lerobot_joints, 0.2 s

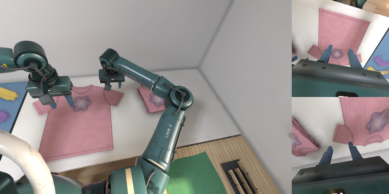R joints 102 41 -90 91 -91 89 -128, 540 -199 915, 22 0 -98, 3 100 1, 50. L joints 135 10 -110 91 -46 82 -111, 390 -9 1004, 0 1 -100, 1 100 1, 50. Torso joints 253. Base. Camera 51 -209 1444, 58 -21 -78, -22 -97 10
{"right_j1.pos": 101.5, "right_j2.pos": 41.1, "right_j3.pos": -90.1, "right_j4.pos": 91.4, "right_j5.pos": -90.8, "right_j6.pos": 89.2, "right_j7.pos": -128.2, "right_grip.pos": 46, "left_j1.pos": 134.7, "left_j2.pos": 10.2, "left_j3.pos": -109.8, "left_j4.pos": 91.1, "left_j5.pos": -45.8, "left_j6.pos": 82.5, "left_j7.pos": -110.7, "left_grip.pos": 45, "t1.pos": 252.8, "forward.pos": 0.0, "left.pos": 0.0, "turn_left.pos": 0.0}

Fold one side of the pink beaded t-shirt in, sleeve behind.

{"right_j1.pos": 100.0, "right_j2.pos": 37.3, "right_j3.pos": -90.5, "right_j4.pos": 87.8, "right_j5.pos": -92.8, "right_j6.pos": 86.7, "right_j7.pos": -127.8, "right_grip.pos": 46, "left_j1.pos": 133.7, "left_j2.pos": 8.5, "left_j3.pos": -109.7, "left_j4.pos": 95.5, "left_j5.pos": -46.8, "left_j6.pos": 78.1, "left_j7.pos": -106.2, "left_grip.pos": 45, "t1.pos": 252.7, "forward.pos": -0.3, "left.pos": 0.1, "turn_left.pos": 0.0}
